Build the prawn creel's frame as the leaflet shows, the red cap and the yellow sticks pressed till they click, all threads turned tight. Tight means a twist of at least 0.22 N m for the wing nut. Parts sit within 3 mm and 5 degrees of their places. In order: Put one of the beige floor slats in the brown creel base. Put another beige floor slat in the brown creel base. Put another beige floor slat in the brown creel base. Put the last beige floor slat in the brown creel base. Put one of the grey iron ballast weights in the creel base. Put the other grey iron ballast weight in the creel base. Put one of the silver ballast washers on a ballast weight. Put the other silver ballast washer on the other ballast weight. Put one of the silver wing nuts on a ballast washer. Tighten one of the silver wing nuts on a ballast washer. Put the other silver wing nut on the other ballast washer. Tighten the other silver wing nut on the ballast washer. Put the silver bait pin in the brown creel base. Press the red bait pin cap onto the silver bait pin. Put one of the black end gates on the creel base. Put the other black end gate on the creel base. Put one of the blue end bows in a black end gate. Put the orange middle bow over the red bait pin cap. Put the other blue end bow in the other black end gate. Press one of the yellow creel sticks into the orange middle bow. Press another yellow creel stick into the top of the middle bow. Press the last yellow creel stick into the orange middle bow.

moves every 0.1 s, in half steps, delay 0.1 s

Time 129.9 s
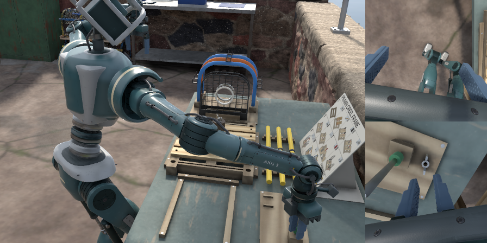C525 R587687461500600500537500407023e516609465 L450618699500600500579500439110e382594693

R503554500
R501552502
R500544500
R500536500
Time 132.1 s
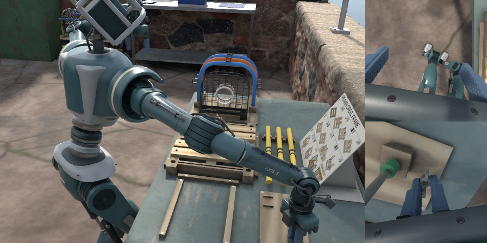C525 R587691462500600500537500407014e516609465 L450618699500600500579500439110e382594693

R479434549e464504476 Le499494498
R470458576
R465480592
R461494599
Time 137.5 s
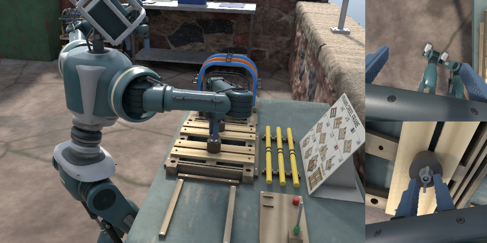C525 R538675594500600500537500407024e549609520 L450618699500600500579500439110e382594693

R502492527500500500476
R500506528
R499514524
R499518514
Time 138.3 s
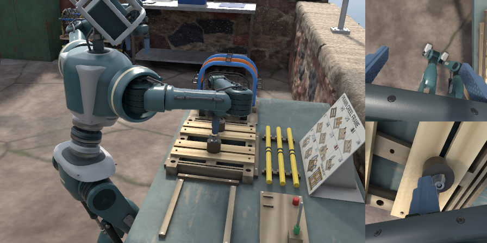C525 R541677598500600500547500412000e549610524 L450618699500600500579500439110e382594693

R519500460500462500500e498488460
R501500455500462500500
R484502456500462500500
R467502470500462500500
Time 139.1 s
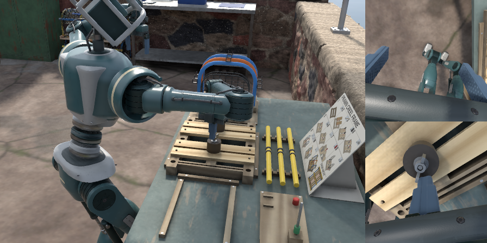C525 R534678590500600500588500452000e548609518 L451618699500600500579500439110e382594693

R489500546501462502500
R512500545501462502500
R530500538500460500500
R541498520500460500500
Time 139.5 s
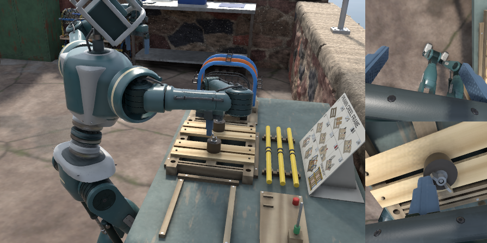C525 R535678599500600499598500479000e549610526 L450618699500600500579500439110e382594693

R544500502500462500500e500490494
R544500484502462499500
R535500467502462499500
R516500457502462499500
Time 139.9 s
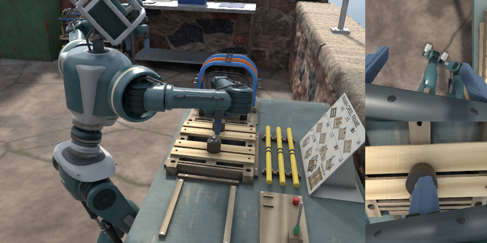C525 R543678596499600500600501508000e549609522 L450618699500600500579500439110e381594693

R497500453499462498500
R478502458499462498500
R464502473500462500500
R455502491498460501500
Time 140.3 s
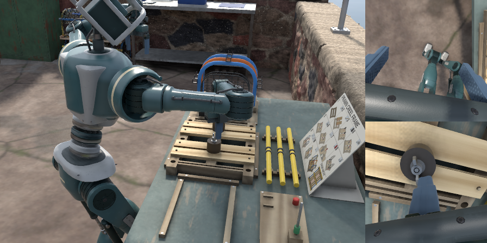C525 R540678589500600500594500535000e548609515 L451618699500600500579500439110e382594693

R454502508498460501500
R462500527500462500500
R475500539500462500500
R495500546500462500500e506492550
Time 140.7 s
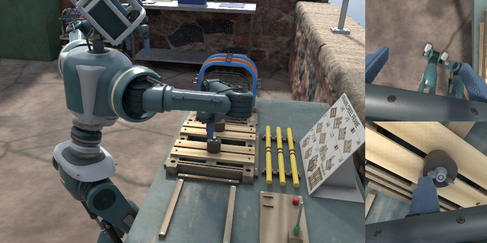C525 R532678593500600500579500561000e549609521 L451618699500600500579500439110e382594693

R516500544500462500500
R533498533500462500500
R542498519503462500500
R546500498503462500500
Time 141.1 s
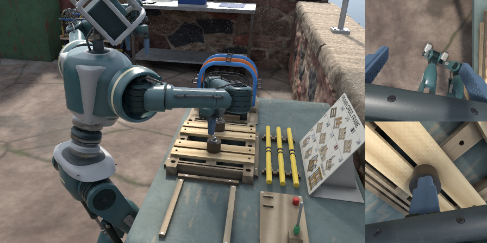C525 R537678600499600500559501581000e549608527 L450618699500600500579500439110e381594693

R542500478502462499500
R530500464499460498500
R514500454499460498500
R491502455500462500500
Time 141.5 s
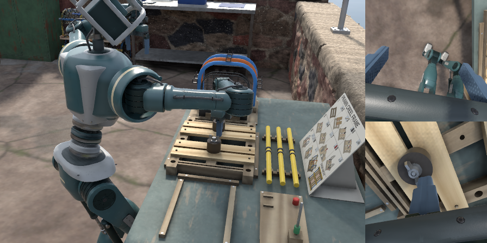C525 R543678594499600500533500594000e549608520 L451618699500600500579500439110e381594693

R476502460500462500500
R461502475500460500500
R454502495499460498500e502496506
R455502515497462500500e505494527
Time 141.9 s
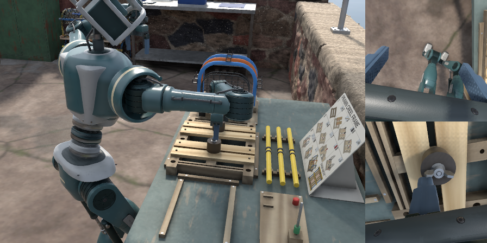C525 R537678588500600500504500600000e548608515 L451618699500600500579500439110e382594693

R463500531498462501500e505496540
R482500541501462502500
R500500547501462502500
R519498541500462500500
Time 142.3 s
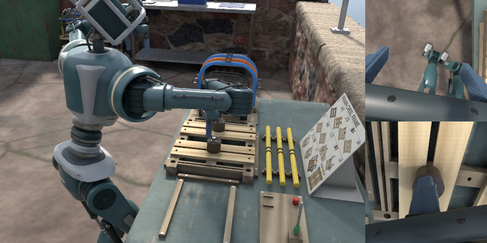C525 R533678596500600500476500597000e549608524 L450618699500600500579500439110e381594693

R534498531500462500500
R543500511503462500500
R547500494502462499500
R538500473500462500500
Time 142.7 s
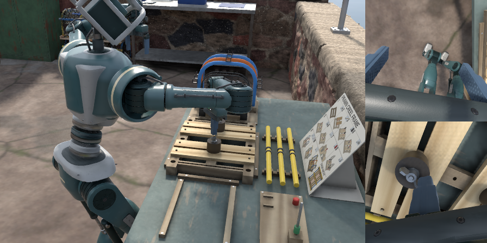C525 R541678599500600500450500586000e549608525 L450618699500600500579500439110e381594693

R525500461500460500500
R508502454500460500500
R488502455499462498500e496494459
R469502466499462498500e497494471
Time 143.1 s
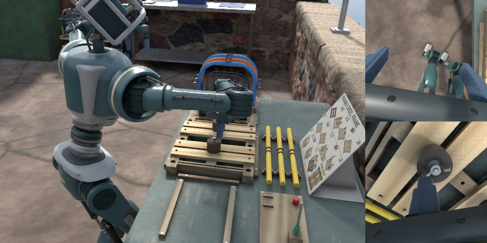C525 R543678591500600500427500568000e548608517 L451618699500600500579500439110e381594693

R456502479500462500500e498496486
R455502499498460501500e502500506
R460500518500460500500e504500526
R467500536500462500500e505498543
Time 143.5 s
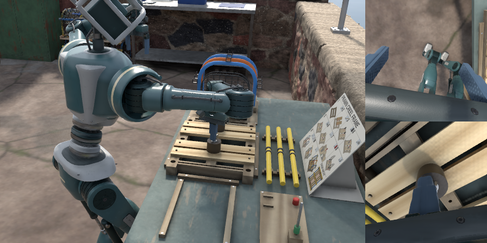C525 R534679590500600500410500544000e548608517 L451618699500600500579500439110e381594693

R483498545500462500500
R506498545500462500500
R520498539501464502500
R518492524501478502500
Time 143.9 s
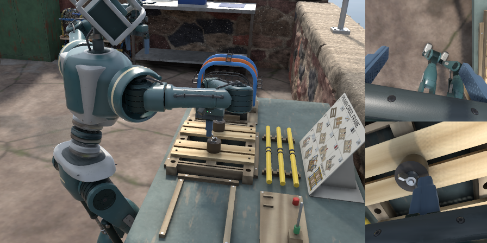C525 R534678598500600500402500518000e549607526 L450618699500600500579500439110e381594693

R508486509500492500500
R501488502
hold
hold
